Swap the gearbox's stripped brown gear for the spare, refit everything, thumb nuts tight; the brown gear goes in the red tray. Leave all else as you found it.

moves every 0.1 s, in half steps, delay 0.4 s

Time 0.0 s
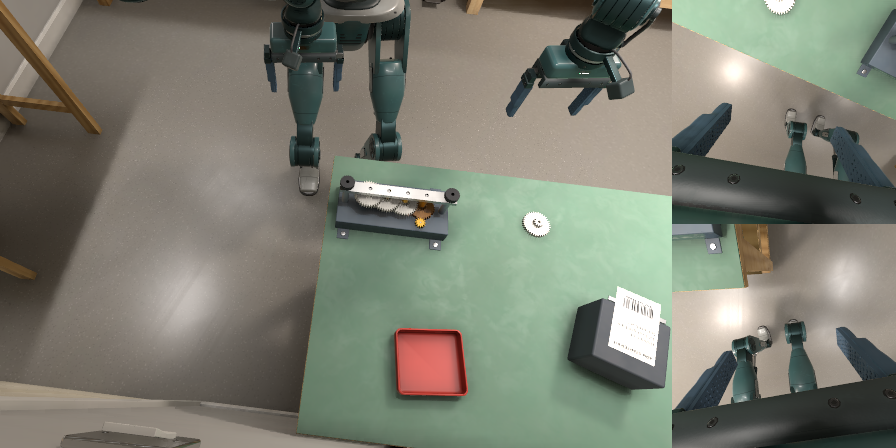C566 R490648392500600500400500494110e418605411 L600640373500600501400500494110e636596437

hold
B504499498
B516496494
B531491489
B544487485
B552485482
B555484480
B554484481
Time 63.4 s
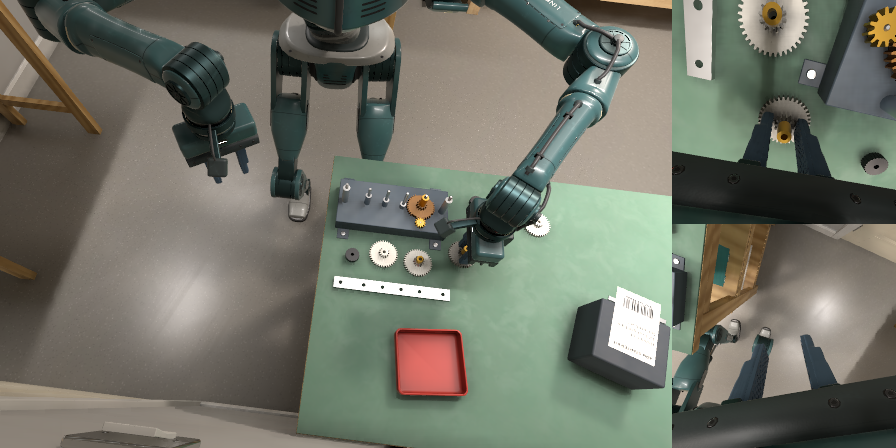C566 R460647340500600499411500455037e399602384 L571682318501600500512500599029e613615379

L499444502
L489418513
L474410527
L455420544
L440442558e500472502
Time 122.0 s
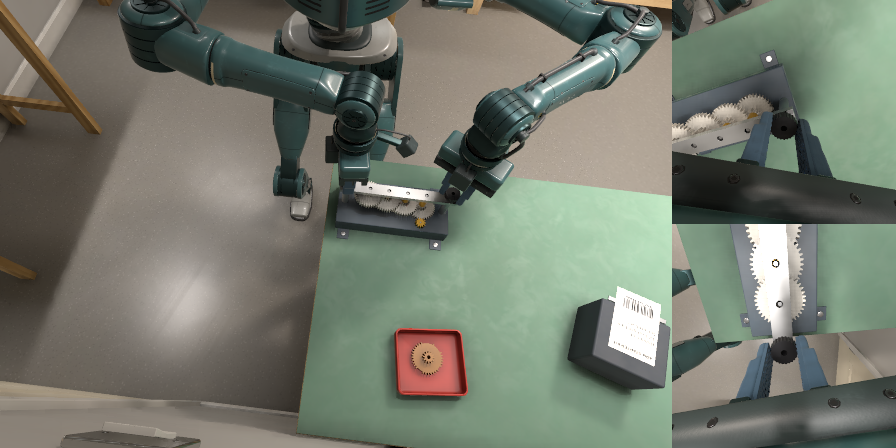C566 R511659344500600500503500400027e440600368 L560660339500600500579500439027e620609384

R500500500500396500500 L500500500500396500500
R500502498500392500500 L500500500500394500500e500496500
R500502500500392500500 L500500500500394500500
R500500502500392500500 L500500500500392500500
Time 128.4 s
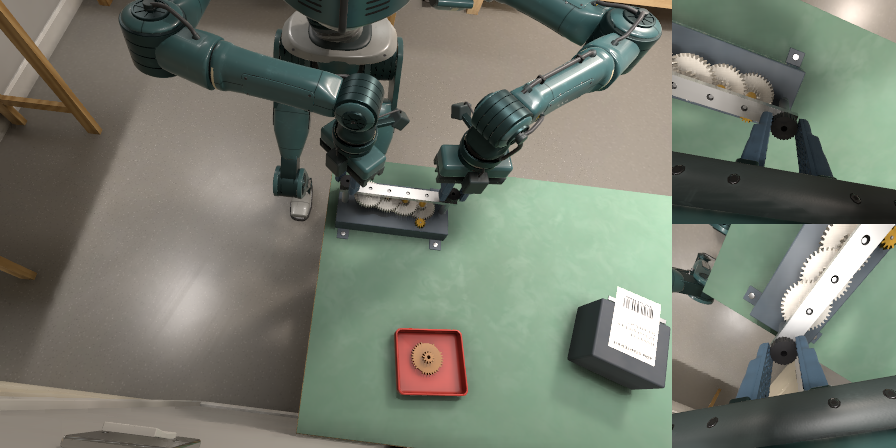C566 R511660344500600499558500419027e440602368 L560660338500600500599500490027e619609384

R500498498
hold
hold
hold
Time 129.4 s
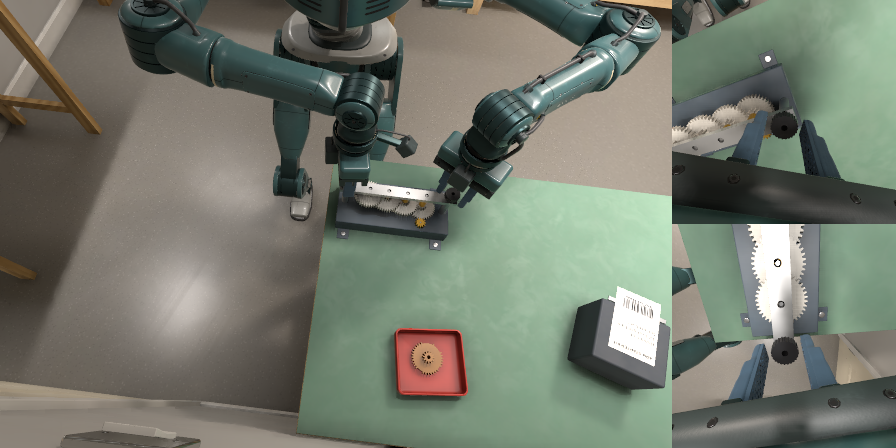C566 R511660344500600500504500400037e440600368 L560660338500600500577500436037e619609384

R500500500500392500500e500502500 L502502500500392502500e500496500
R500500500500392500500 L500500500500392502500
R500500500500392500500 L500498500502392500500
R500500500500392500500 L500500500502392500500
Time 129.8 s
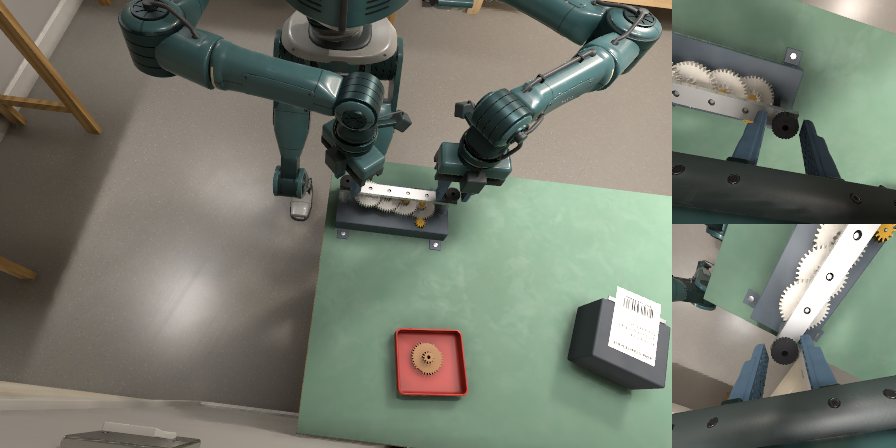C566 R511660345500600500568500427037e440602367 L560660338500600500600500501037e619609384

R500500500500392500500 L500502500500392500500e500498500
R500500500500392500500 L500502502500392500500
R500500500500392500500 L500500500500392502500e503494503
R500502500500392500500 L500500500500392502500
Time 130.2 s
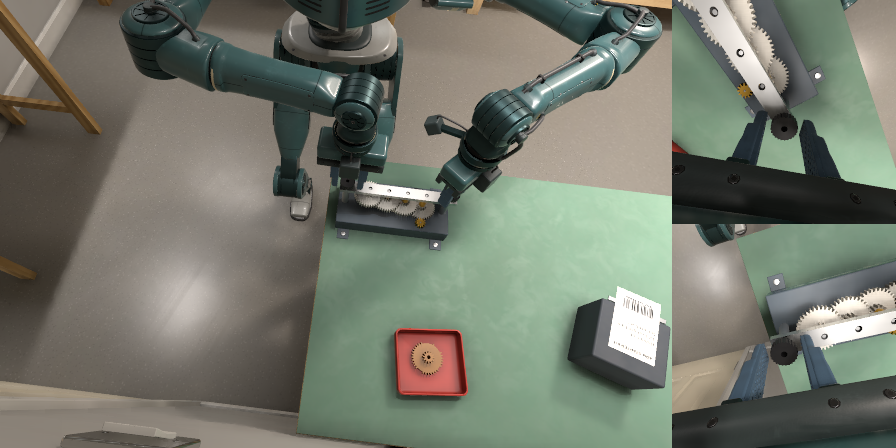C566 R511660345500600501600500497037e439603367 L560660339500600500569500572037e619609384

R500500500500394500500 L500498500500392500500
R500500500500392502500 L500500500500392500500
R500500500500392502500 L500502500500392500500e500498500
R500500500500392500500 L500500500500392502500
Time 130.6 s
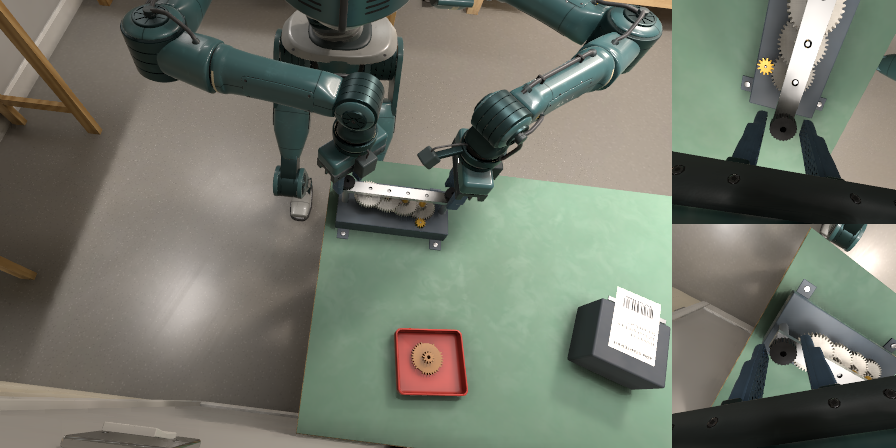C566 R511660345500600500572500569037e439604367 L560660339500600501497499600037e619608384

R500500500500392500500 L500498500500392502500
R500500500500392500500 L500500500500392502500e498494499
R500500500502392500500 L500500498500392500500
R500500500502392500500 L500500500500392500500
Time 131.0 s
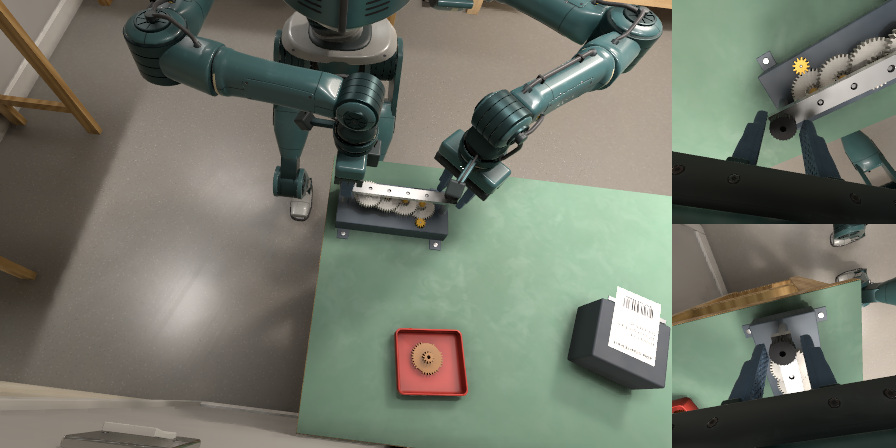C566 R511660345499600500502500600037e440605367 L560660339500600500427500568037e619608384

R500502500500392502500 L500502500500392502500
R500500500500392500500 L500500500500392502500e503496503
R500500500500392500500 L500500500500392500500
R500498500500392500500 L500500500500392500500
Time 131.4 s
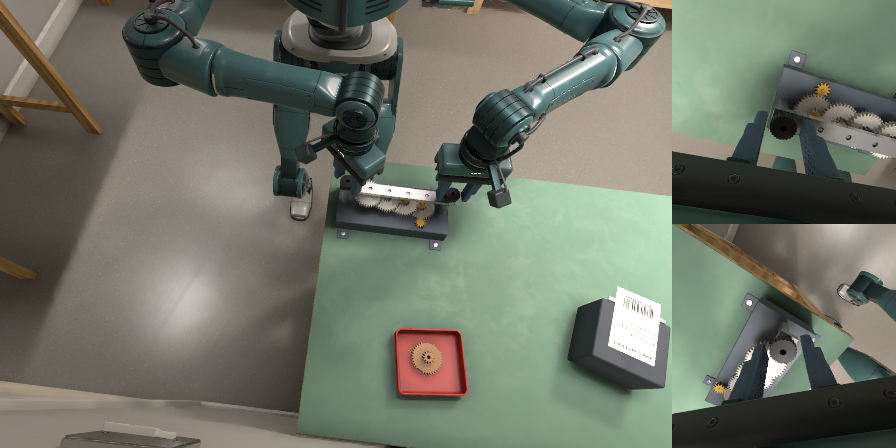C566 R511660345500600500430500572037e439606367 L560660338499600500400499496037e620607384

R500498500500392500500 L500500500500392502500
R500500500500392502500 L500500500500392502500e500496500
R500502500500400502500 L500500500500398500500
R500502500500436500500 L500500500500436500500
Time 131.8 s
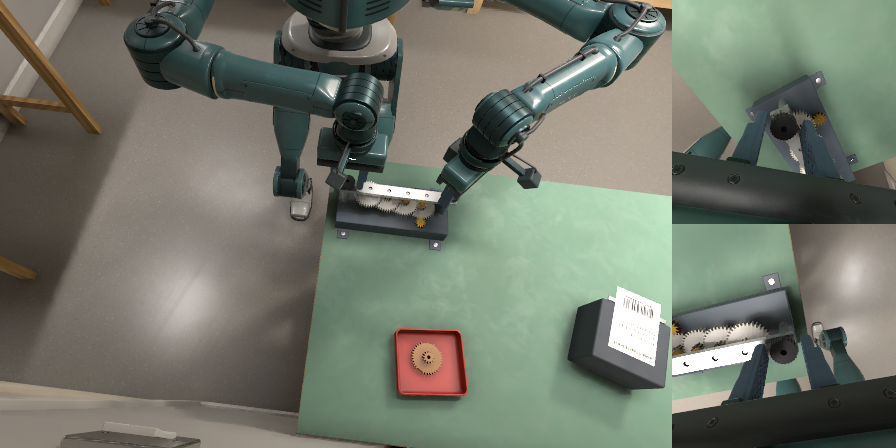C566 R511660345500600500400500501037e439607367 L560660339500600500433500426037e620607384

R500502500500476500500 L500502500500476500500
hold
R500500500500500500486 L500500500500500500486
R500500500
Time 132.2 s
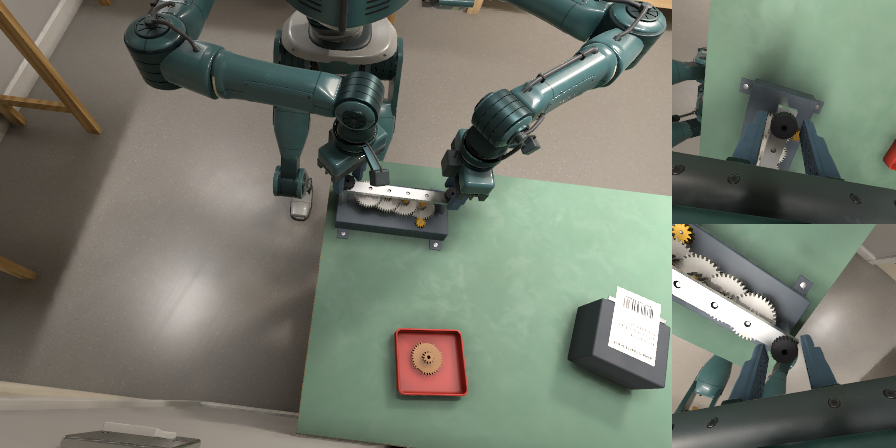C566 R511660345500600500428500431037e439607367 L560660338500600499504499400037e620607384

hold
hold
R500500502500508500500 L500500500500508500500
R500500502500544500500 L500500500500544500500
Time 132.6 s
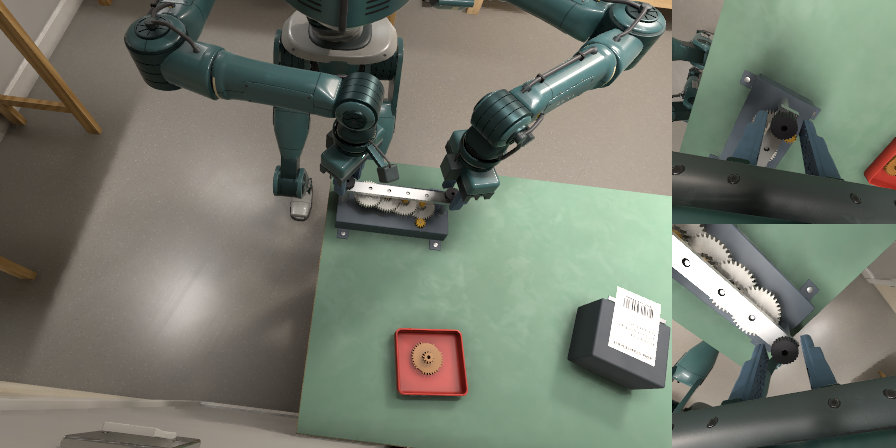C566 R511660344500600500436500423033e439608367 L560661338500600499515499401033e619607384

R500500502500584500500 L500500500500584500500e498496499
R500500502500604500500 L500500500500604498500
R500500502500608500500 L500500500500608498500
R500500502500610500500 L500500500500608500500
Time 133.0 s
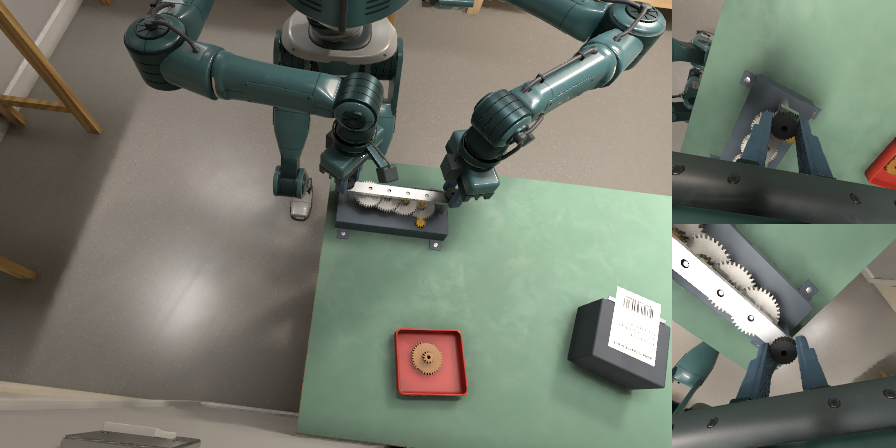C566 R511660344500600500434500425027e439608367 L560661339500600500513500401027e620607384

R500500502500608500500 L500500500500608500500
R500500502500608500500 L500500498500608498500e500496500
R500500502500610500500 L500500498500608498500
R500500502500610500500 L500500498500608498500
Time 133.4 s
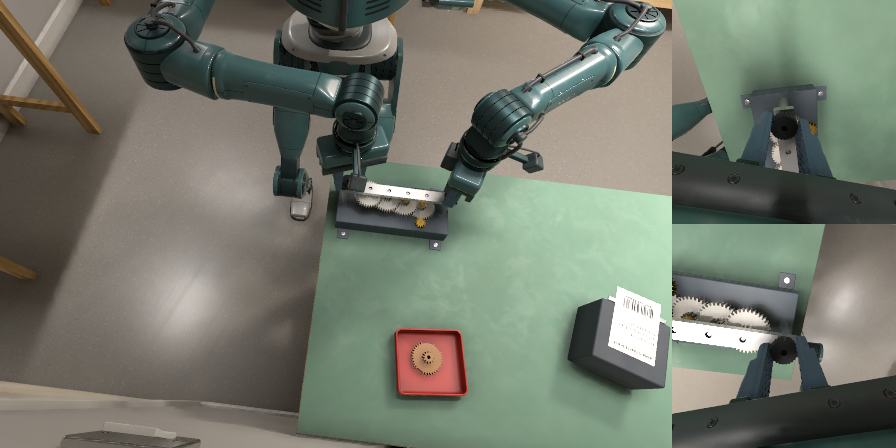C566 R511660344500600500401500483027e439607367 L560661339500600500447500415027e620607384

R500500502498608500500 L500500498500610498500
R500500502498608499500 L500500498500608498500e500500500
R500500502500608498500e498492500 L498500499500608498500
R499500502500608498500 L498500499500608498500
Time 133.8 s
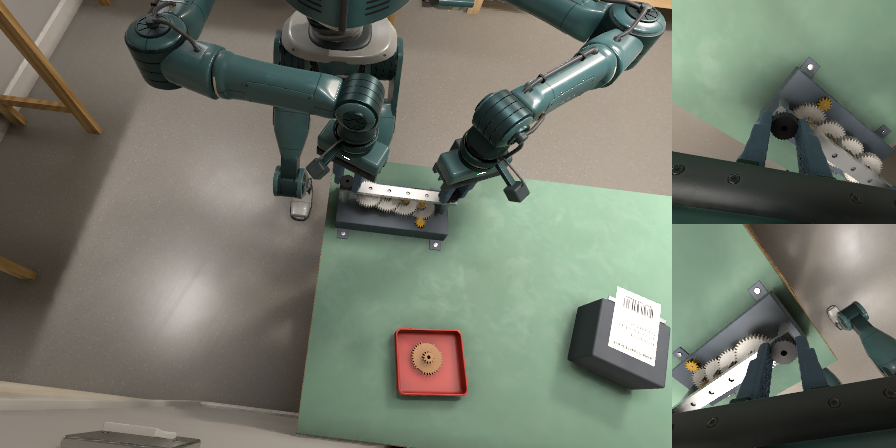C566 R511660344500600500419500558027e440607367 L560661339499600500403499478027e620607384

R499500502500610500500 L498500499498610500500
R499500502500610500500 L498500499498608500500
R499500502500608500500 L498500499498608500500
R499500502500608500500 L498500499498608500500
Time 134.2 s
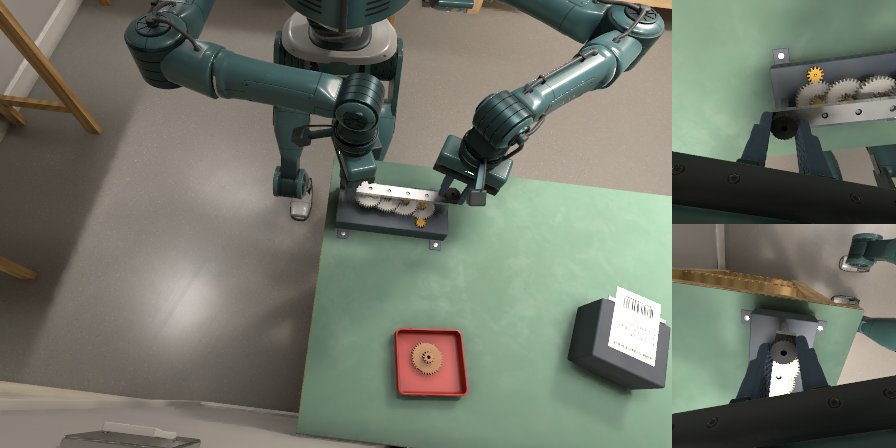C566 R511660344500600500484500599027e440606367 L560661339500600501416499554027e620607384

R499500502500610500500 L498500500500608500500e500500500
R499500504500610500500 L498500500498608500500
R499500504500608500500 L498500500498608500500
R501500504500608500500 L498500500500610498500e500496500
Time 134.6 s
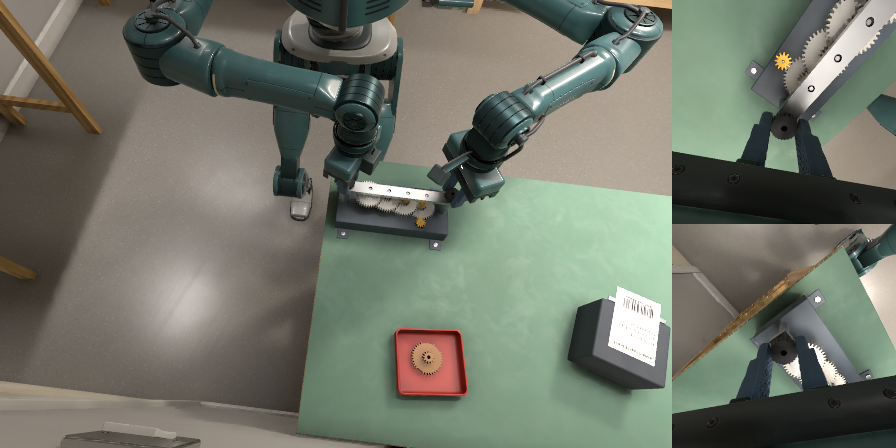C566 R511660344500600500559500581027e440605367 L560661339500600501479499598027e619608384

R501500504500608500500 L498500500500608498500
R501500504500608500500 L498500500500608500500
R501500504500608498500 L498500500500608500500
R501500504500610498500 L498500500500608500500e500500500
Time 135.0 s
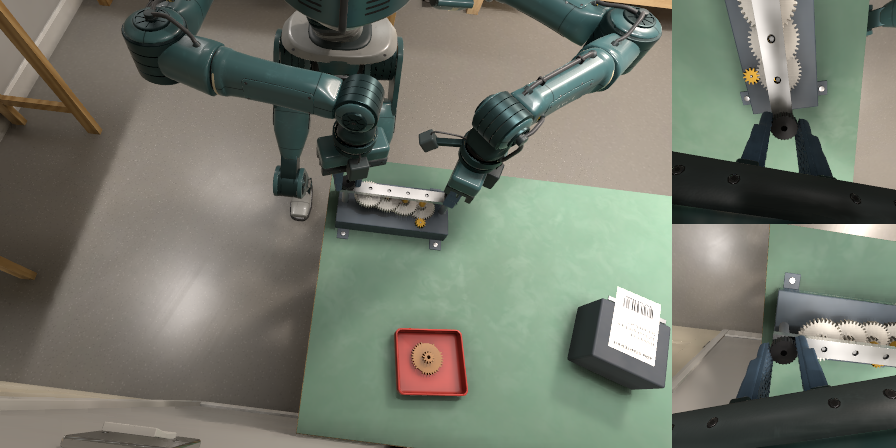C566 R511660344500600500599500515027e439605367 L560661338500600501555499584027e619609384

R501500504500610500500 L499500502500608500500
R501500504500608500500 L499500502500608500500
R500500502500600498510e499486502 L499500502500602500510
R500498502500564498500 L499500502500564500500e498496499
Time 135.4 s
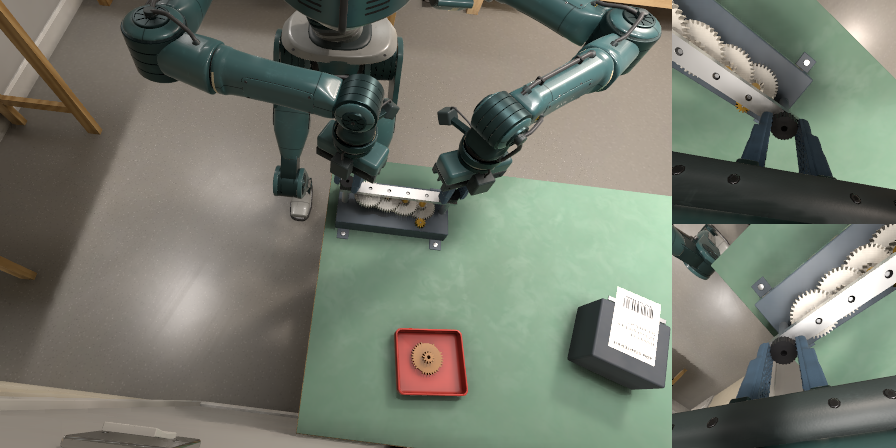C566 R511660344500600500580500441027e439604367 L560661338501600500598499519027e619609384

R500496500500526500500 L500498500500524500500
hold
hold
hold
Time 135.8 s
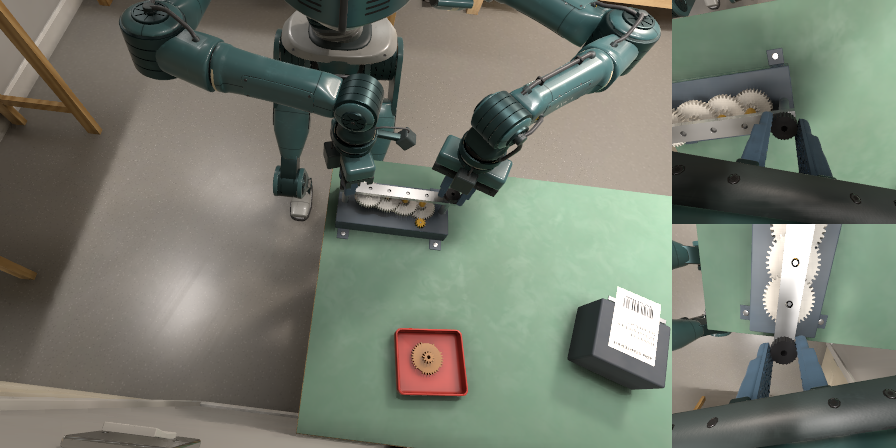C566 R511660344500600500516500401030e439602367 L560661338500600500584500445027e619609384

R500500500
hold
hold
R500500500500456500500 L500500502500456500500
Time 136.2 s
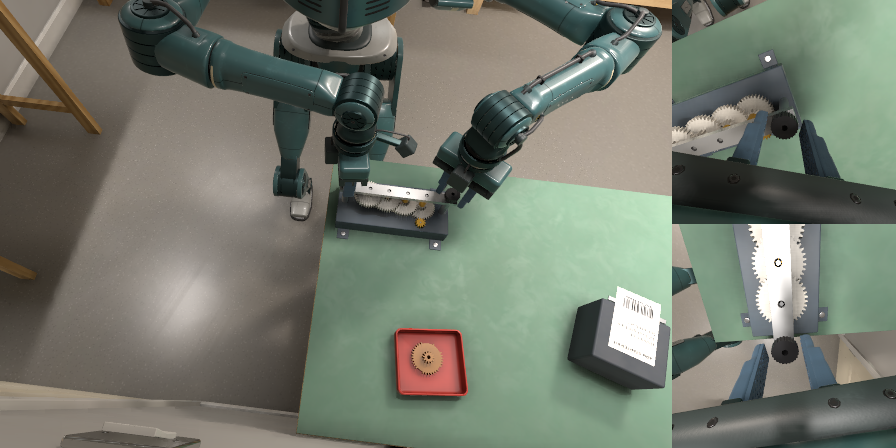C566 R511660345500600500505500400037e440601368 L560660338500600500577500437037e619609384

R500500500500412500500 L500500502500412500500
R500500500500394500500 L500500500500394500500
R500500500500392500500 L500500500500392500500e500498500
R500500500500392500500 L500500500500392500500
R500500500500392500500 L500500500500392500500
R500502500500392500500 L500500500500392500500e500496500
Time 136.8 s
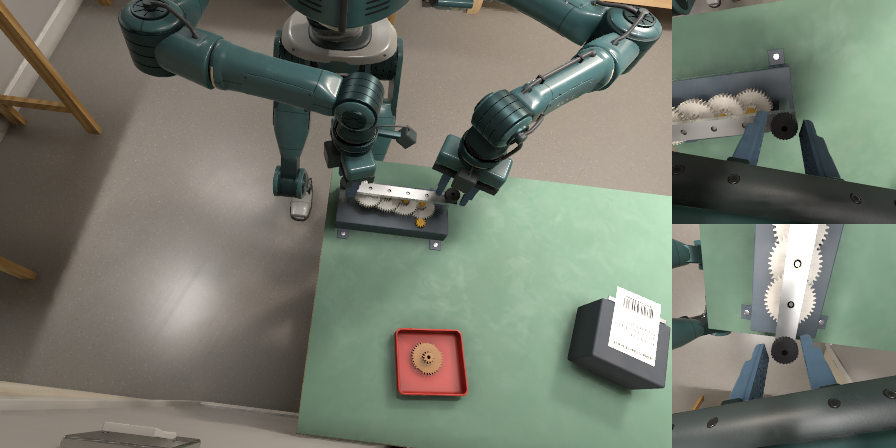C566 R511660344500600500535500406037e440602368 L560660339500600500593500463037e619609384

R500502500500392500500 L500500500500392502500
R500500500500392500500 L498500500500392502500
R500500500500392500500 L500500500500392500500e498496499
R500500500500392500500 L500500500500392500500
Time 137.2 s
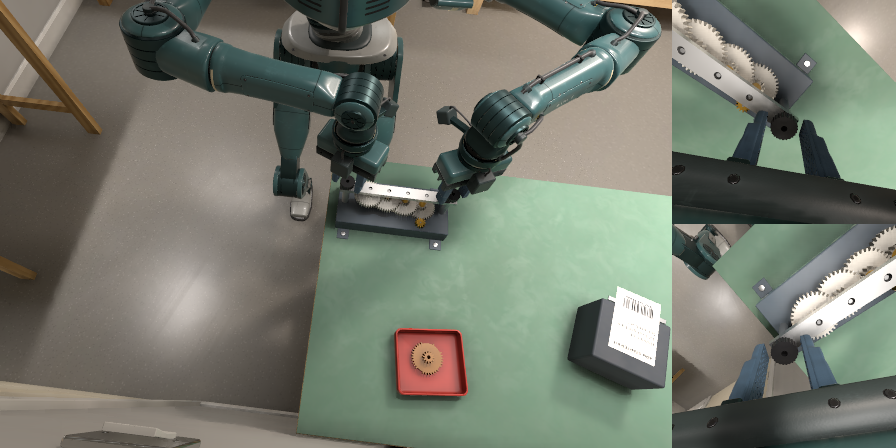C566 R511660345500600500591500459037e439603367 L560660339501600500592499540037e619609384

R500500500500394500500 L500500500500392500500
R500500500500392500500 L500500500500392502500
R500500500500392500500 L500500500500394502500e498494499
R500500500500392500500 L500500500500394500500
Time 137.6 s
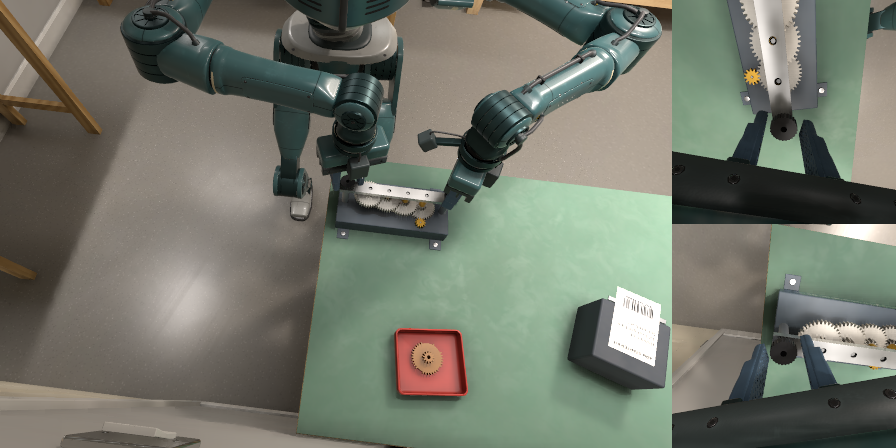C566 R511660345500600500593499536037e439605367 L560661339500600500536500593037e619608384

R500500500500392500500 L500498500500392500500
R500502500500392502500 L500500500500392502500
R500500500500392502500 L500500500500392502500e503496503
R500500500500392500500 L500500500500392500500
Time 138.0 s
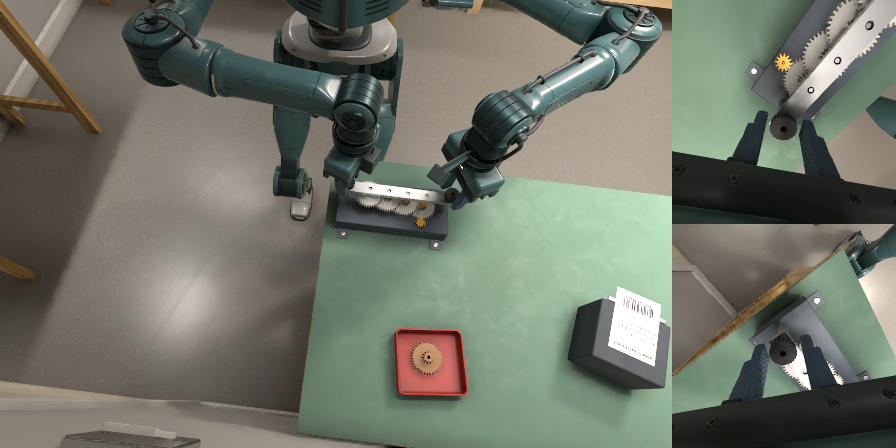C566 R511660344500600500540499592037e439606367 L560661339500600501459499591037e619608384

R500500500500394500500 L500500498500392500500
R500500500500394500500 L500500498500392500500
R500500500500392500500 L500500500500392502500e500496500
R500500500500392502500 L500500500500392502500
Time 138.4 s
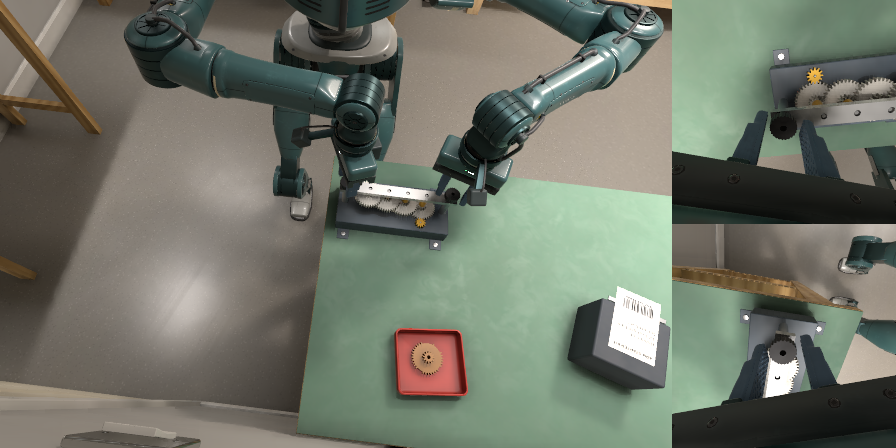C566 R511660345499600500463500593037e440607367 L560661339499600500406499535037e620608384

R500500500500392502500 L500500500500392500500
R500502500502392501500 L500502500500394500500e500498500
R500500500502394500500 L500500500500394500500
R500500500500394500500 L500500500500392502500
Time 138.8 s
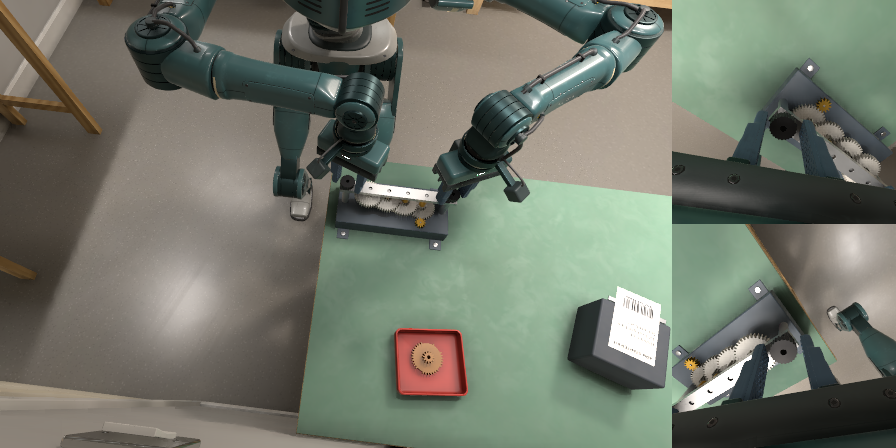C566 R511660344500600500408500539037e439607367 L560660338500600500409500458037e619607384

R500500500500400500500 L500500500500400502500e503494503
R500500500500436500500 L500500500500436500500
R500500500500476500500
R500500500500496500500 L500500500500496500500
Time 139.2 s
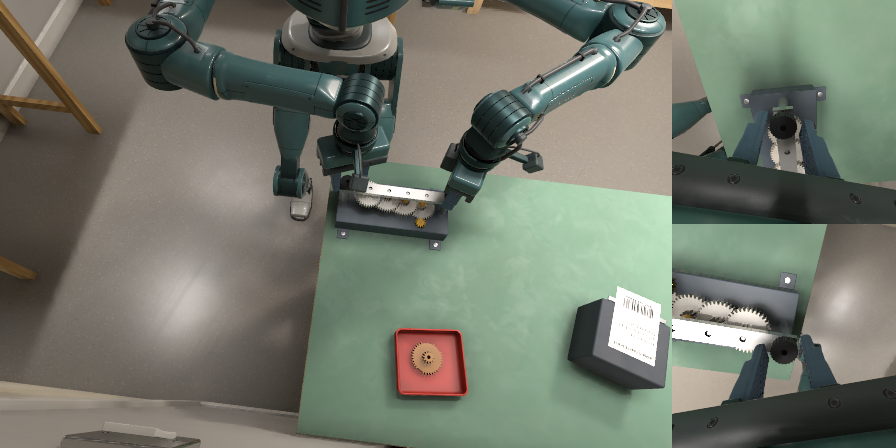C566 R511660344500600500407500462037e440608367 L560660338500600500466500406037e619607384

R500500500500500500486 L500500500500500500486
hold
R500500500
hold
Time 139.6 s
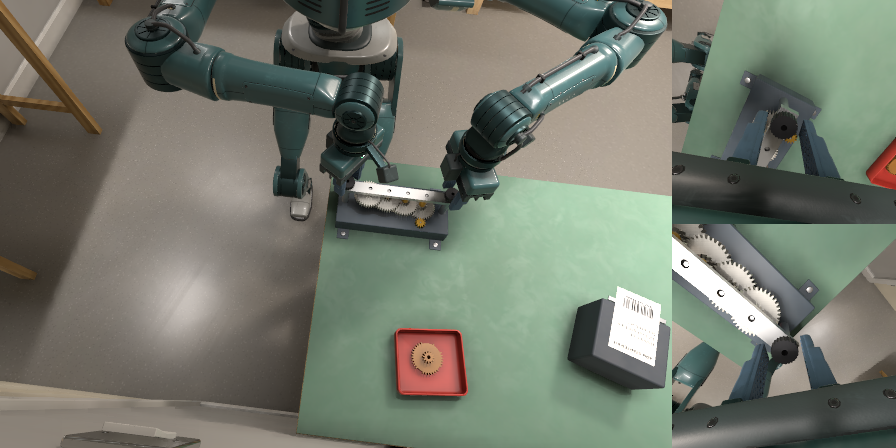C566 R511660344500600500435500424037e439608367 L560660338500600500514500401037e619606384

R500500502500508500500 L500500500498508500500
R500500502500544500500 L500500500498544500500
R500500502500582500500 L500500500500584500500
R500500502500604500500 L500500500500604500500
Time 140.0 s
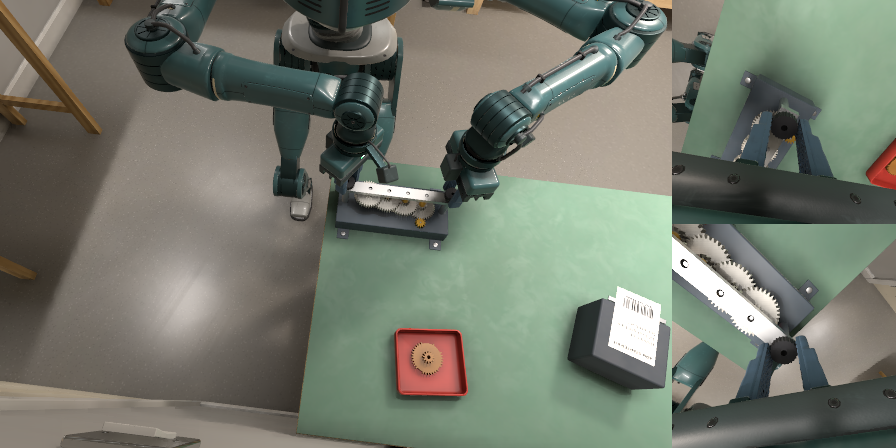C566 R511660344500600499435500424027e439608367 L560661339500600500514500401027e619606384

R500500502500608500500 L500500500500606498500e500498500
R500500502500608500500 L500500500500608498500
R500500502500608500500 L500500498500608498500
R500500502500610500500 L500500498500608500500
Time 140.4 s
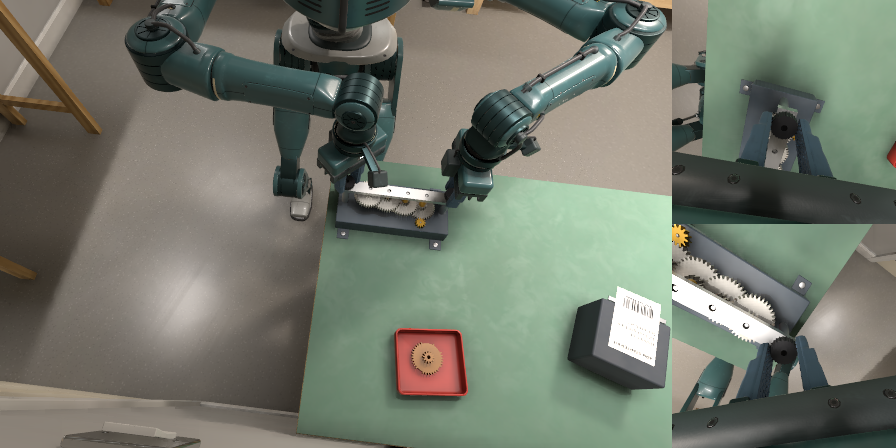C566 R511660344500600500415500447027e439608367 L560661339500600500483500402027e620607384

R500500502500610500500 L500500498500608500500e500498500
R500500502500608500500 L500500498500608500500
R500502502500608500500 L500500498500608500500
R500502502500608498500 L500500498498608499500
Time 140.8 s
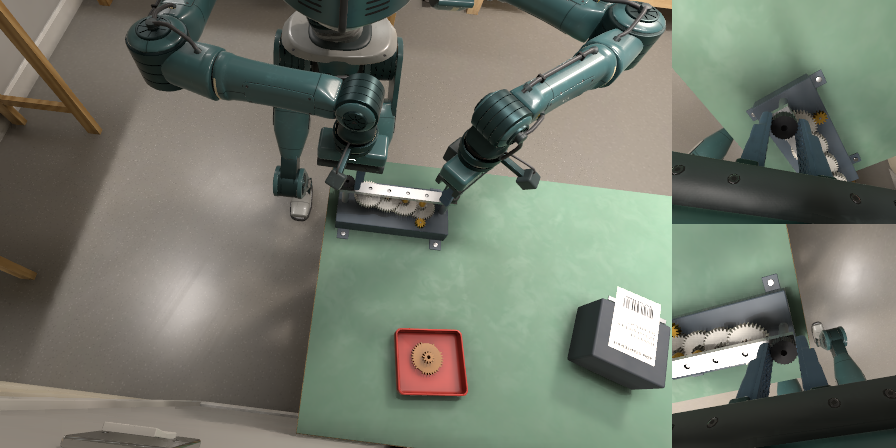C566 R511660344500600500402500522027e440608367 L560661339500600500418500443027e620607384

R500502502498608499500e498490500 L498500499498608499500
R499502502500610500500 L498500499500608500500
R499500502500610500500 L498500499500608500500
R499500502500608500500 L498500499500608500500e500498500
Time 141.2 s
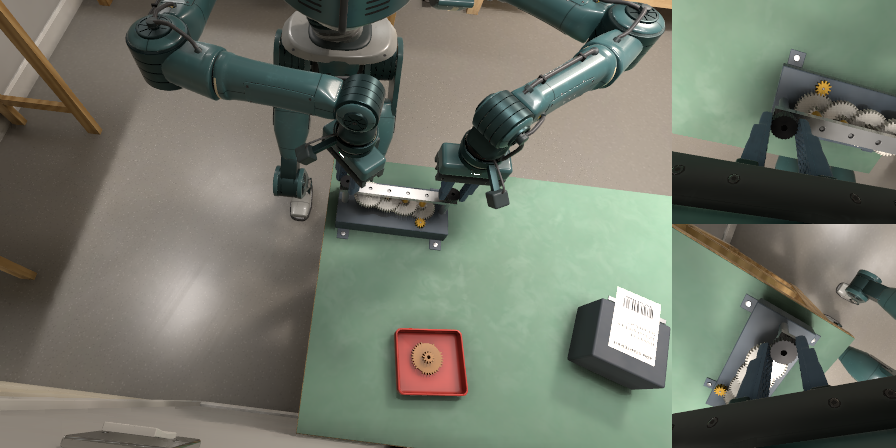C566 R511660344499600501447499585027e440608367 L560661339499600501402499518027e620607384

R499500502500608500500 L498500499498608500500
R499500502500610500500 L498500499498608500500
R499502502500610500500 L498500500498610500500
R501502504500608500500 L498500500498610499500e498496499
